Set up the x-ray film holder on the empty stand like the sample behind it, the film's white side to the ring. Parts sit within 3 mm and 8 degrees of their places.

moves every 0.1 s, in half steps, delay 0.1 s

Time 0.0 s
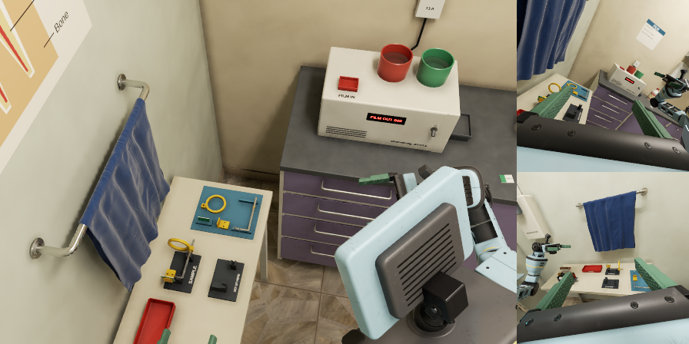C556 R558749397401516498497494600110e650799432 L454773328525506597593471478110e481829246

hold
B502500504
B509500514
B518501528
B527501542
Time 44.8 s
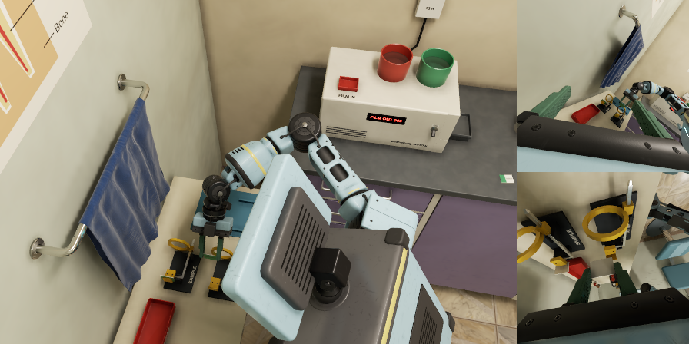C556 R456829397486576437598501479040e530770469 L422773275469506595591471531110e488830220

R510538429500502500500
R507536450
R502526472
R499514490
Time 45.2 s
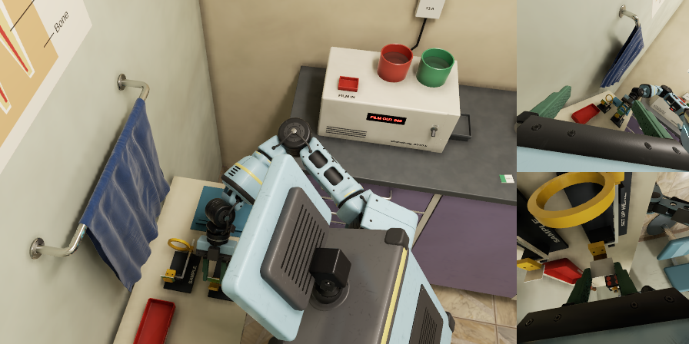C556 R458836383485576437598501478040e523769465 L422773275469506595590471531110e488830220

R500504498
R500500500
hold
hold
hold
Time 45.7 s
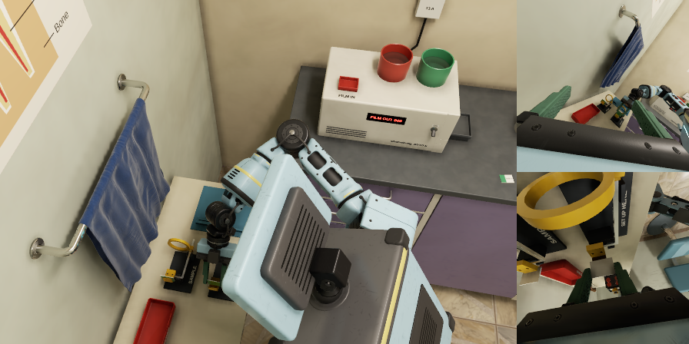C556 R458838382485576437598501478040e522770464 L422773275469506595590471531110e488830220

hold
R498502498
R497504495
R495504493502500500500
R495504491
R497506492504500501500
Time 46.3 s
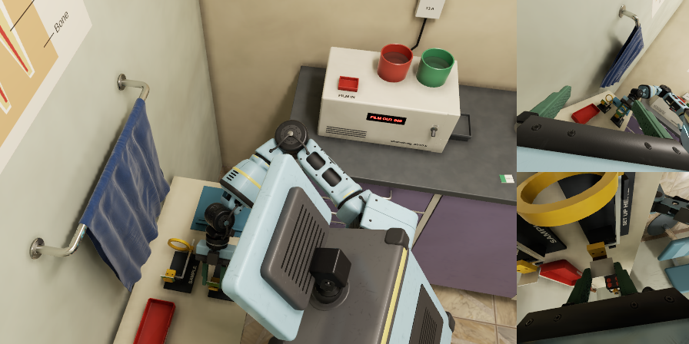C556 R457838381485576437598501478040e520770463 L422773275469506595590471531110e488830220

R499508492
R499508494502500498500
R498508498
R500508498
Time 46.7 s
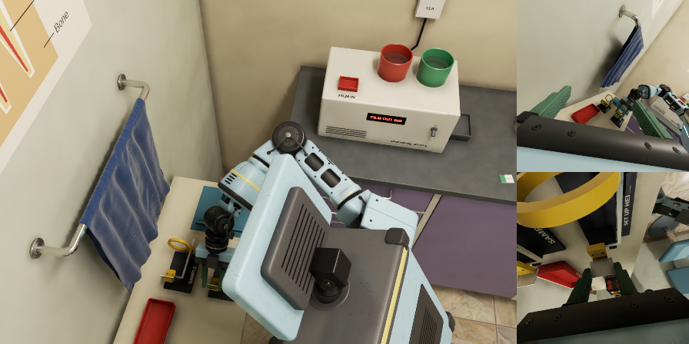C556 R457840380485578439598501478040e519769462 L422773275469506595591471531110e487830220

R500508498
R500508500
R500508502
R502508502498500502500
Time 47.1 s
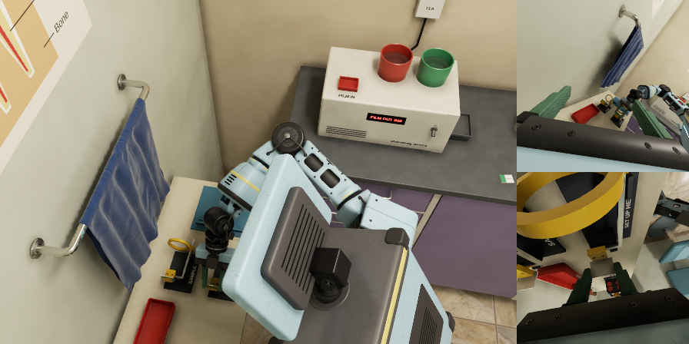C556 R457841380486578439598501478040e518770462 L422773275469506595590471531110e488830220

R501508504
R500508502
R498508500
hold
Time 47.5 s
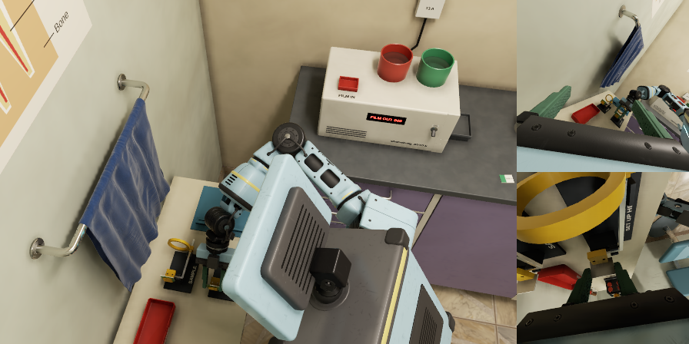C556 R457842381485577438598502478040e519771462 L422773275469506595591471531110e488830220

R500500502
hold
hold
hold
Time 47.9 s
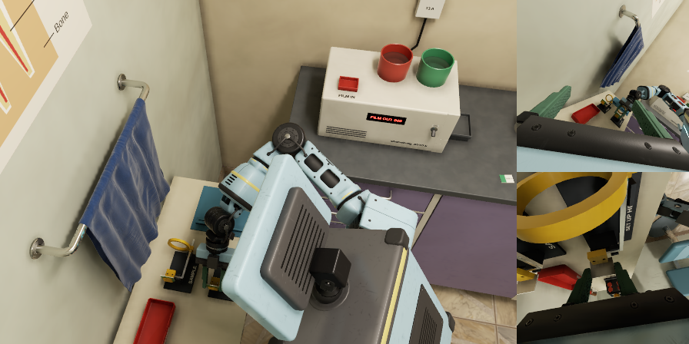C556 R457842381485577438598501478040e519771462 L422773275469506595590471531110e488830220

hold
hold
R500500502500500500516
hold
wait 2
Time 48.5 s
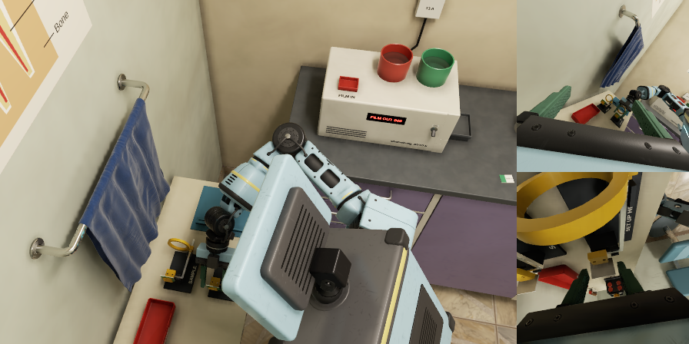C556 R457843381485577438598502478056e519771462 L422773275469506595590471531110e488830220

R502494500
R503482506
R504464517
R506438529
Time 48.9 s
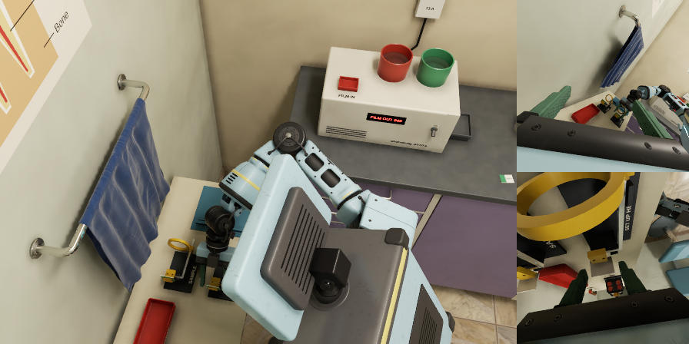C556 R457841382485577438598502478056e520771463 L422773275469506595590471531110e488830220

R509420536
R509418536
R508428531
R505448523
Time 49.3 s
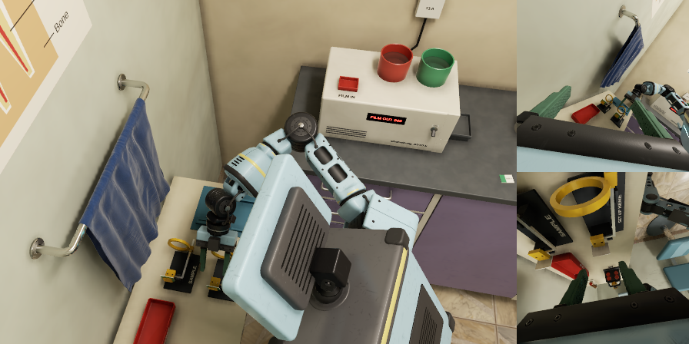C556 R459826388485577438598502478056e528765467 L422773275469506595591471531110e488830220

R502470512
R501488506
hold
R500500500
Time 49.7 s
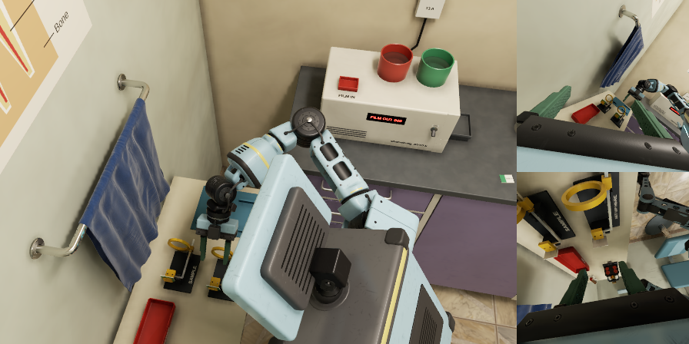C556 R460818392485577438598502478056e531762468 L422773275469506595590471531110e488830220

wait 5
R498502498
hold
hold
hold
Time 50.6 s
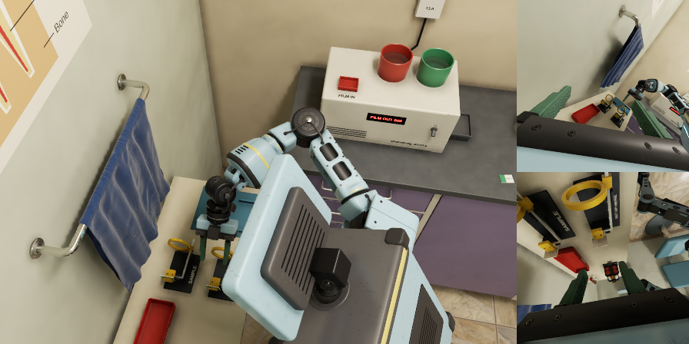C556 R460818392485577438598502478056e531762468 L422773275469506595590471531110e488830220

hold
hold
hold
hold
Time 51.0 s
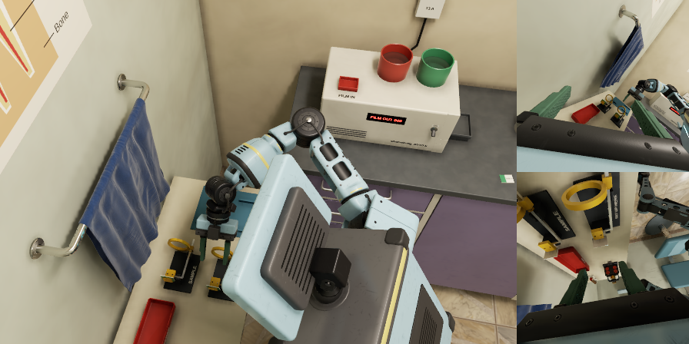C556 R460818392485577438598502478056e531762468 L422773275469506595590471531110e488830220

hold
hold
hold
hold
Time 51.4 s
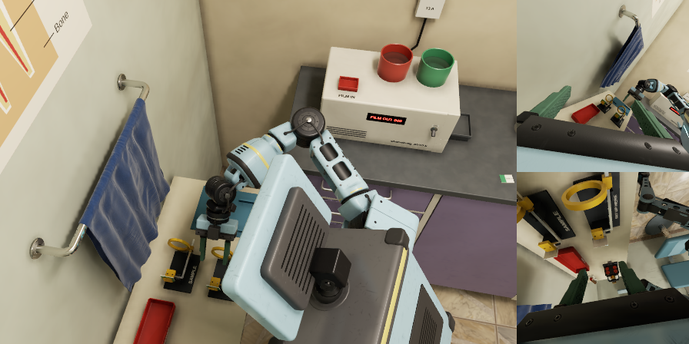C556 R460818392485577438598502478056e531762468 L422773275469506595590471531110e488830220

done
